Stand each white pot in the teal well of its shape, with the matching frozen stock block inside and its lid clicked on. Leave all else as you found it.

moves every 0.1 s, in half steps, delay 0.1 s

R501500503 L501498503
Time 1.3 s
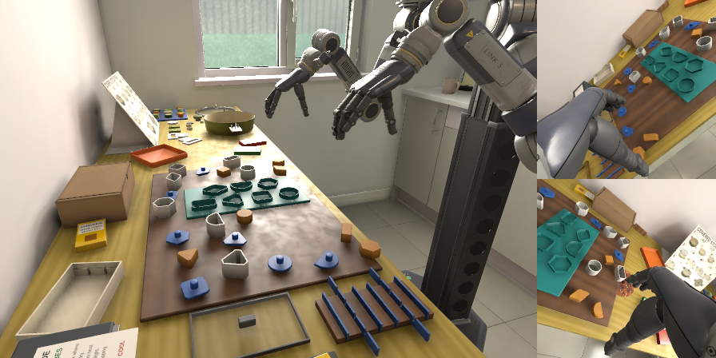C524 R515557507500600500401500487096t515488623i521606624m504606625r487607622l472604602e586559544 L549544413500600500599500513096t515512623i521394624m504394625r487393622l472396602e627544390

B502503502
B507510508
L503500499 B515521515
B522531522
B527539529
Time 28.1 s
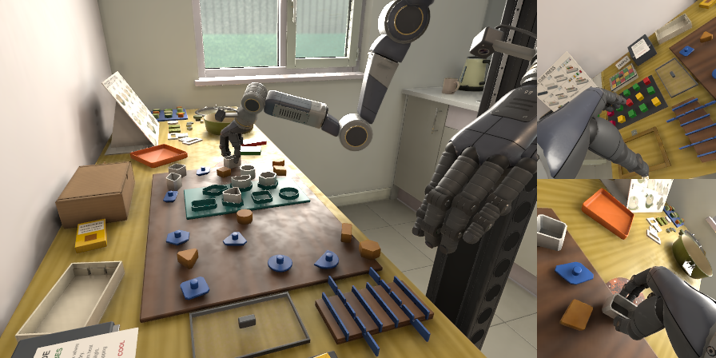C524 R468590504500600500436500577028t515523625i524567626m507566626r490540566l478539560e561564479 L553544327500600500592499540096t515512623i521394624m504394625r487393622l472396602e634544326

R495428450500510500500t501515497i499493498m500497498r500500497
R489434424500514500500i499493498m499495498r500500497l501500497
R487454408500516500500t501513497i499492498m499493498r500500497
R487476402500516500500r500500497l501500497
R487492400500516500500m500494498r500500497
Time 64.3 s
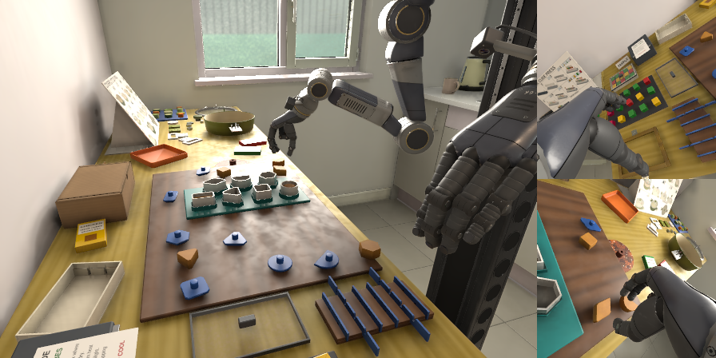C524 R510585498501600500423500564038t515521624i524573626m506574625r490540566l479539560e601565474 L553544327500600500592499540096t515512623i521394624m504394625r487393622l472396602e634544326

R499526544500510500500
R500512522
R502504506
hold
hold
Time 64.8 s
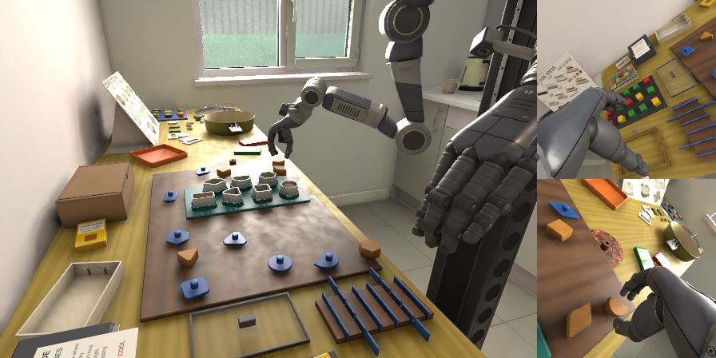C524 R509590506500600500427501568038t515521624i524573626m507573625r490540566l479539560e601565473 L553544327500600500592499540096t515512623i521394624m504394625r487393622l472396602e634544326

hold
hold
R518482504
R532460504
R528436504
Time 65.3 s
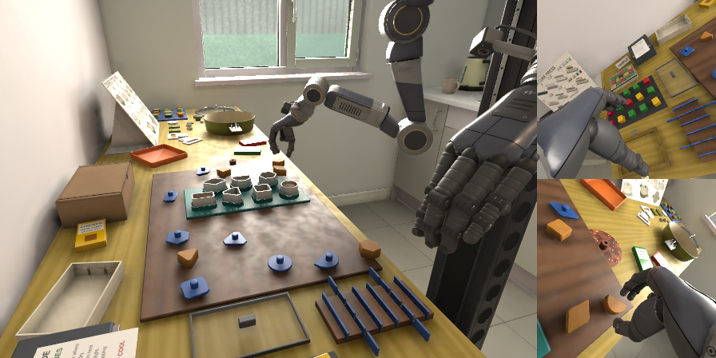C524 R511587506500600500427500568038t515521624i524573626m507573625r490540566l479539560e601565473 L553544327500600500592499540096t515512623i521394624m504394625r487393622l472396602e634544326

R516420502t500495500i500505499m500504500
R506412502t500494500i500506499m500506500
R502414502i500505500
R502430502
R502450502
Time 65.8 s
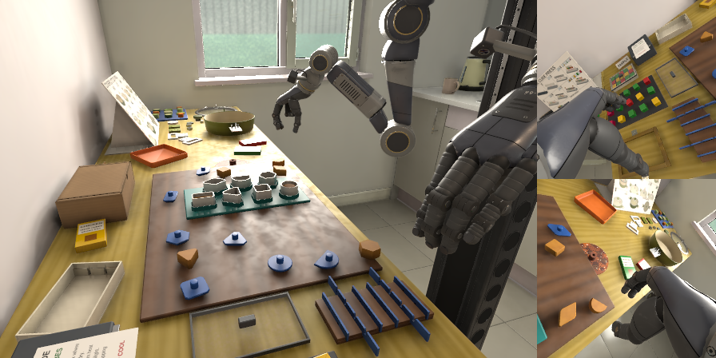C524 R514564506500600500427500568049t515515624i524579625m507579625r490540566l479539560e587567475 L552544327500600500592499540096t515512623i521394624m504394625r487393622l472396602e634544326

R502474502
hold
hold
hold
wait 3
R500498502
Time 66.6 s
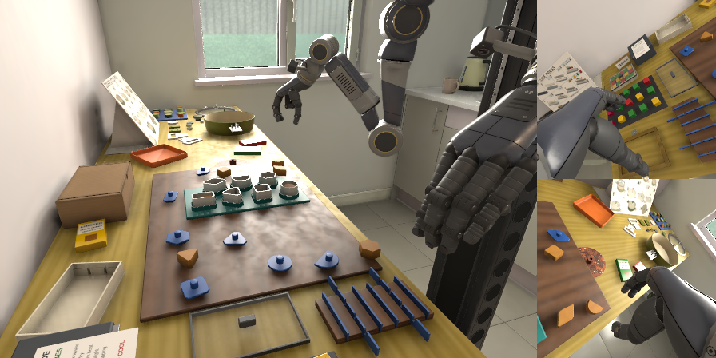C524 R514561506500600500427500568049t515515624i524579625m507579625r490540566l479539560e583567475 L553544327500600500592499540096t515512623i521394624m504394625r487393622l472396602e634544326

hold
R500500502
hold
hold
R484530500t500505500i500495500m500495500
R470560500
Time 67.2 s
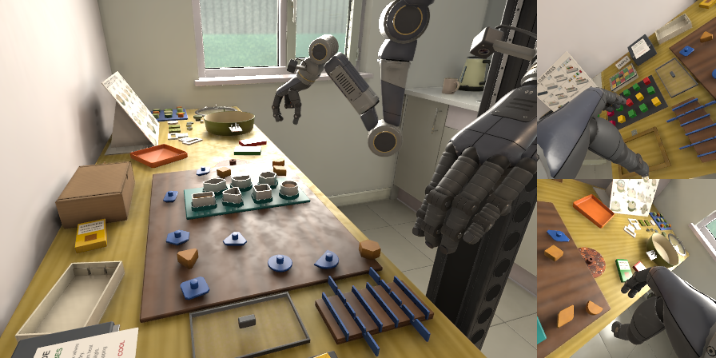C524 R513563506500600500427500568047t515516624i524578625m507578625r490540566l479539560e584567475 L553544327500600500592499540096t515512623i521394624m504394625r487393622l472396602e634544326

R474574500t500505500i500495500m500495500
R484576500t500503500i500498500m500499500
R494578500t500501500m500499500
R502574502t500502500i500498500m500498500
R504556502t500499500i500499500m499500500
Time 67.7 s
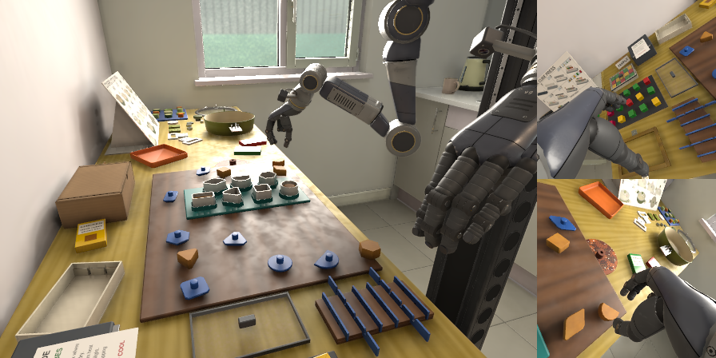C524 R508584506501600500427501568038t515521624i524573625m507573625r490540566l479539560e597566474 L553544327500600500592499540096t515512623i521394624m504394625r487393622l472396602e634544326

R502536502t500500501m499500500
R500518502i500501500
hold
hold
Rt500500499m501500500
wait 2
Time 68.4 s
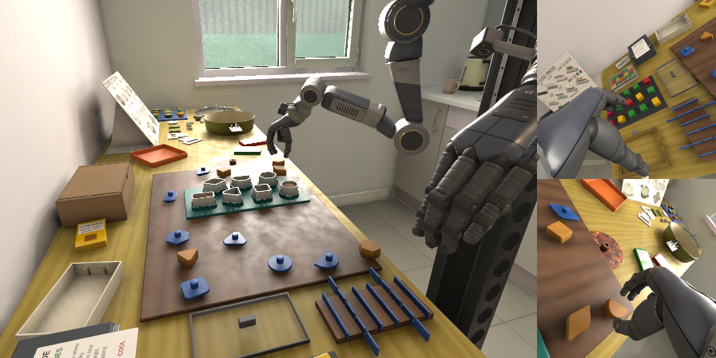C524 R508589506500600500427500568038t515521624i524573625m506574625r490540566l479539560e599566473 L553544327500600500592499540096t515512623i521394624m504394625r487393622l472396602e634544326

R502514502e506498492
R504526502t500504500i500495500m500496500
R504530502m500495500
R502526500t500504500i500494500m500495500
R502518500t500503500i500494500m500495500
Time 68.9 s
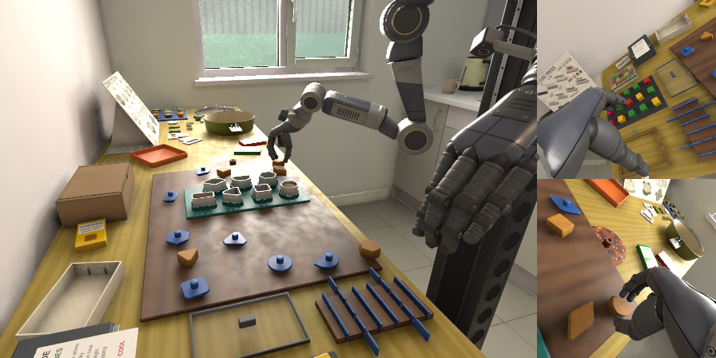C524 R509595506500600500427500568029t515524624i524568626m507569625r490540566l479539560e602565472 L553544327500600500592499540096t515512623i521394624m504394625r487393622l472396602e634544326

R502510502t500503500i500494500m500495500
Rt500503500i500494500m500495500
R502498502t500499500i500499500m500495500
R502484500t500502499i499498499m500499499
R498468496500502500500t500507499i499497499m499498499r500500499l500500499
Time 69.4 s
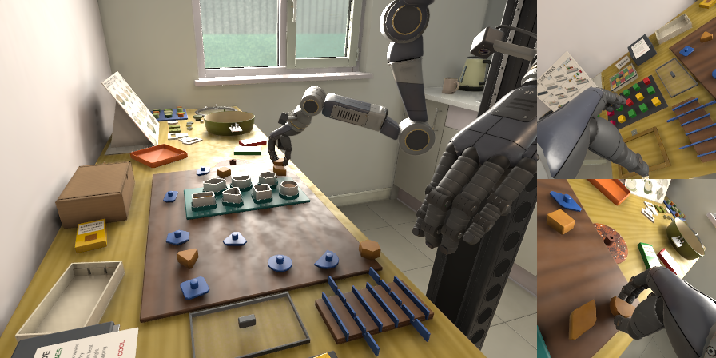C524 R509595506500600500427501568024t515524624i524563626m507563626r490540566l479539560e602565472 L553544327500600500592499540096t515512623i521394624m504394625r487393622l472396602e634544326

R486444478500510500500t501513497i499495498m499497498r500500497l501500497
R473430458500518500500i499494498
R461436436500522500500i499493498m500495498r500500497l501500497
R453454421500526500500r500500497l500500497
R451476415500526500500r500500497
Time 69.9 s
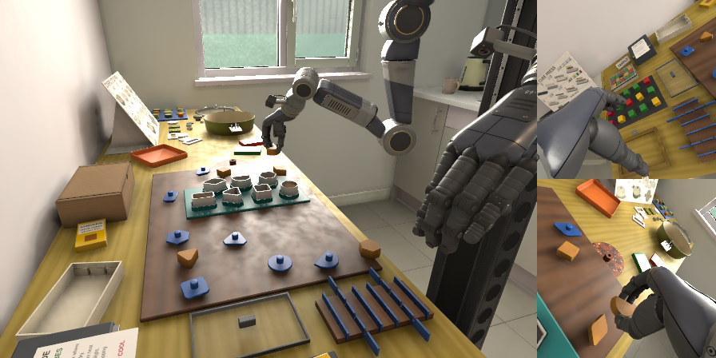C524 R501580492500600500439500579021t515527624i523562625m506564625r490540562l479539555e585567476 L553544327500600500592500540096t515512623i521394624m504394625r487393622l472396602e634544326

R451492415500526500500r500500497l500500498
R451498415500526500500r500501497l500501498
R451500417500526500500
R451506417498526500500
R453510421498526500500r500501498l500501499
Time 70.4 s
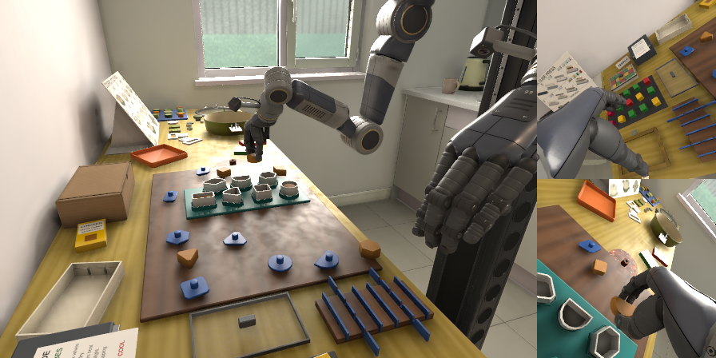C524 R487579469500600501461500592021t515527624i524562625m506564625r490541558l479540553e561564473 L553544327500600500592500540096t515512623i521394624m504394625r487393622l472396602e634544326

R463516438498522500500
R475520460498516500500
R490514482498508500500t500511498r499501499l500501499
hold
R502498502500500502500
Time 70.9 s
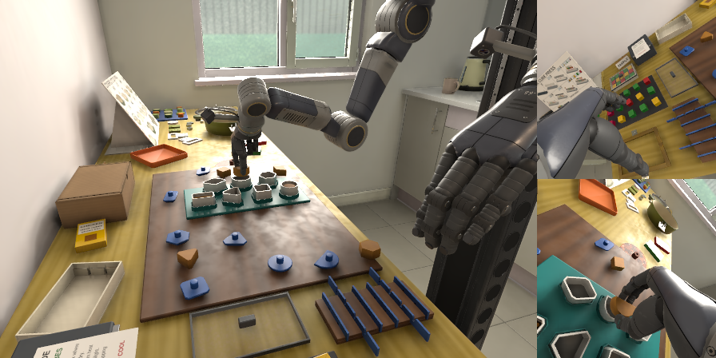C524 R481583459501600500473500596021t515527624i523562625m506564625r490542556l478542551e552560468 L553544327500600500592499540096t515512623i521394624m504394625r487393622l472396602e634544326

hold
R502500502500500500500
hold
hold
R498508504500510500500
R496516504500518500500t501508498i500495499m500496499r500501500
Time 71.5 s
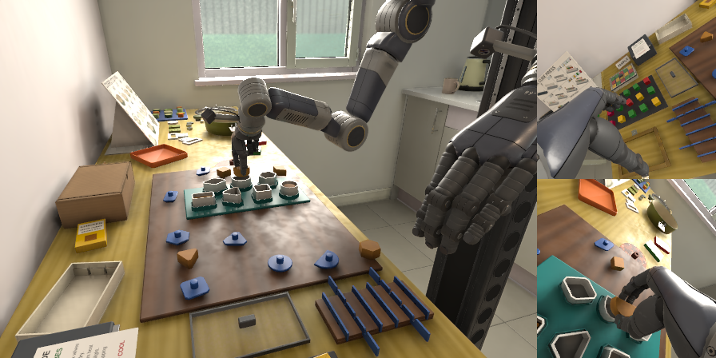C524 R480584459500600500476500597021t514527624i523562625m506564625r490542556l478542551e552560467 L553544327500600500592499540096t515512623i521394624m504394625r487393622l472396602e634544326

R498518502500514500500t500503500i500498500m500499500
R500516502t500499500i500501500m500501500r500499500
R502510502t500498500i499502500m500502500r500499500
R502504502t500497500i500504500m500503500
Rt500496500i500504500m500504500
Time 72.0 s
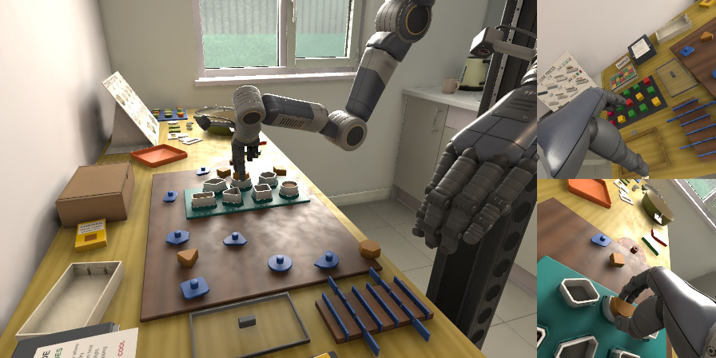C524 R480587459500600500482500598026t514524625i523565626m506566625r490542556l478542551e552559467 L553544327500600500592499540096t515512623i521394624m504394625r487393622l472396602e634544326

R500496504498498500500t500494500i500509500m500508500r500500503l500498504
R494482514500490500500t501496500r500499504l500499503
R486472528500480500500r500499507l501498506
R477474546500470500500l501499504
R469484560500464500500t500498500i500503500m500503500r500500504l500500503
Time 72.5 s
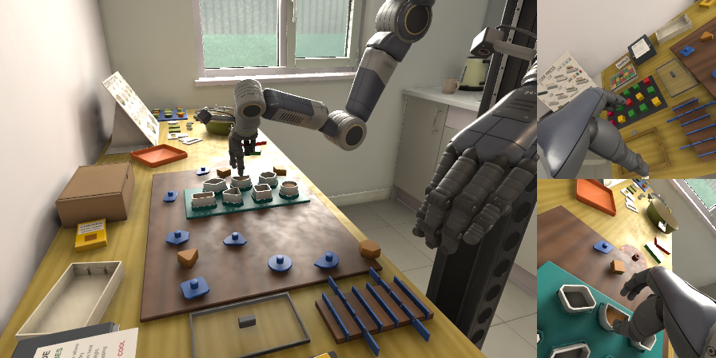C524 R477583465501600500468500595040t515519625i523574626m506574625r490540563l479539557e552560470 L553544327500600500592499540096t515512623i521394624m504394625r487393622l472396602e634544326

R465494566500462502500i500503500r500500502l500500502
R463502568500462502500t500498500r500500502
R463514566500462500500
R467526564500462500500l501500501
R475532550500468502500
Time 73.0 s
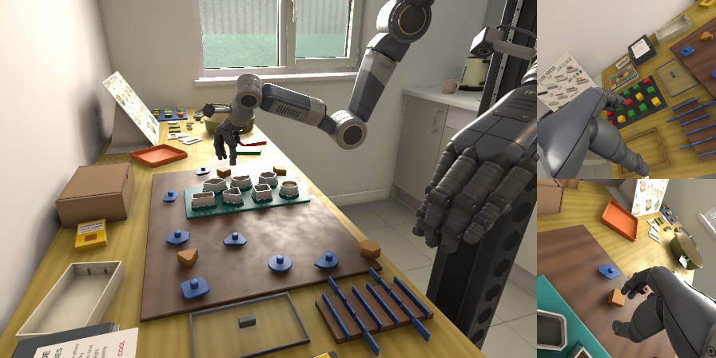C524 R466585482501600500437500577044t515517625i523576626m507577625r490540566l478539559e556562477 L553544327500600500592499540096t515512623i521394624m504394625r487393622l472396602e634544326

R482530536500476502500
R492518518500486502500
hold
hold
hold
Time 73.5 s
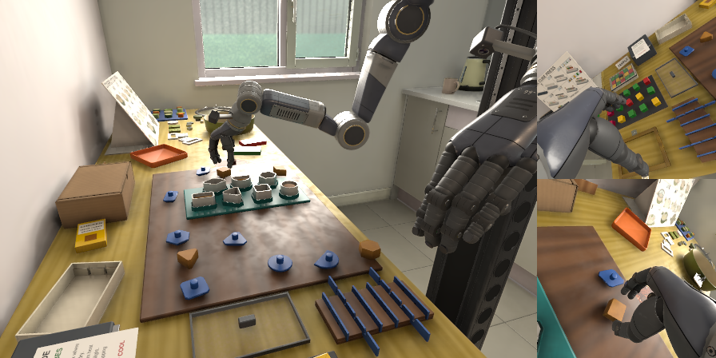C524 R464589487500600500428500569045t515517625i523576626m507577625r490541566l479539560e558563479 L553544327500600500592499540096t515512623i521394624m504394625r487393622l472396602e634544326

hold
R502500502
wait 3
R502512500
R502524500t500505500i500495500m500496500e504502508
R502526500t500506500i500494500m500495500
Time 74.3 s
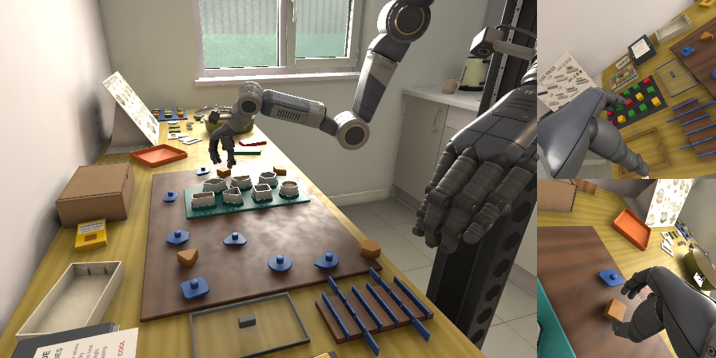C524 R464591487500600500428500569044t515517625i523576626m507577625r490541566l479539560e559563479 L553544327500600500592499540096t515512623i521394624m504394625r487393622l472396602e634544326

R502522502i500494500m500495500
R502516500t500505500i500494500m500495500
R502508500t500504500i500494500m500495500
Rt500501500i500498500m500495500
R502498502t500502499i500497499m500499499
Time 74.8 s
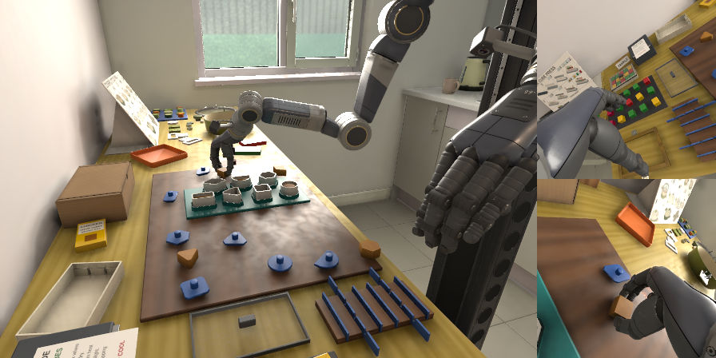C524 R464596487500600500428499569030t515523625i524568626m507569626r490541566l479539560e560563479 L553544327500600500592500540096t515512623i521394624m504394625r487393622l472396602e634544326

R502484500500498498500t501507499i500496499m500498499r500500499l500500499
R504464498500496500500t501512497i499494498m500497498r500500497l500500497
R514438484500486500500t501514497m500495498
R526424470500474500500i499493498r500500497l501500497
R533436456500466500500r500500497l501501498
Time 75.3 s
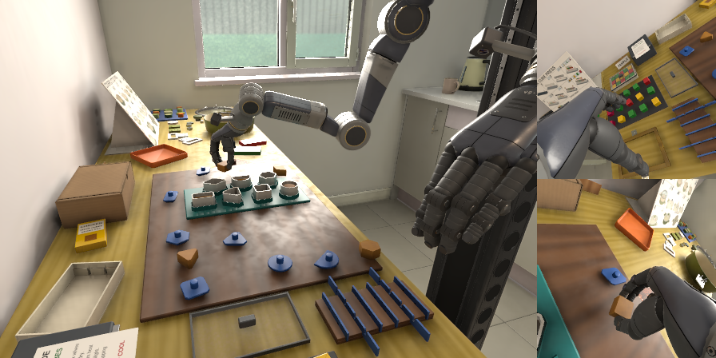C524 R466586485500600500423500564028t515525624i523568625m507568625r490540563l479539557e560563479 L552544327500600500592499540096t515512623i521394624m504394625r487393622l472396602e634544326

R539460447500464500500m499495499l501501498
R541482443500464500500r500500497l500500498
R541496445498464498500
R541500445498462498500r500501497l500500498
R541500445500462500500
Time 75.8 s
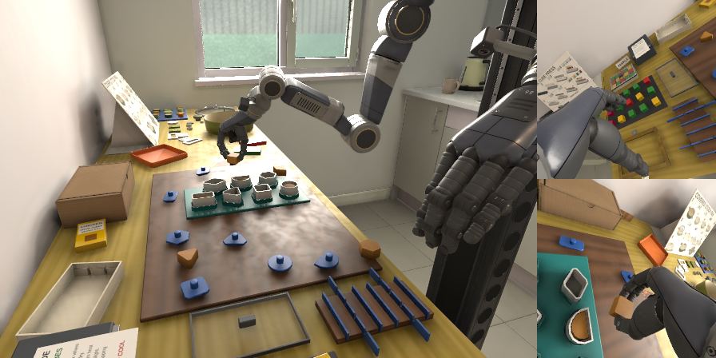C524 R476579470500600500406500534028t515525624i524567625m506568625r490540559l479540554e568566478 L553544327500600500592499540096t515512623i521394624m504394625r487393622l472396602e634544326

R541500445500464500500
R541500445498464500500r500501498l500501499
R541500445498464500500
R539500447500464500500
R539502447500462500500r499501499l500501499
